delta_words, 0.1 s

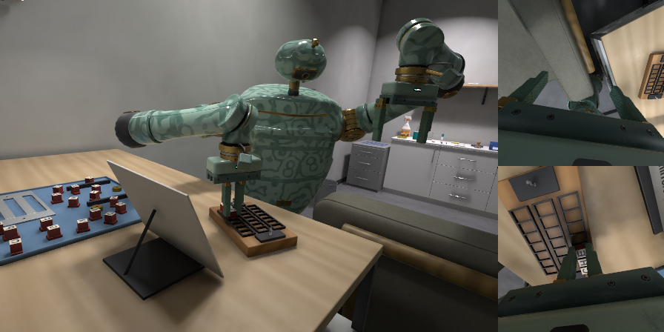R -22 252 588, 1 100 1, -88 1 -48, 17. L 359 70 645, 0 100 0, -98 0 -19, 110. Base. Camera 301, 2 24 97, 100 -6 0

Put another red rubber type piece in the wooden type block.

R right 0 tipaway 0 open 10 L right 0 tipaway 0
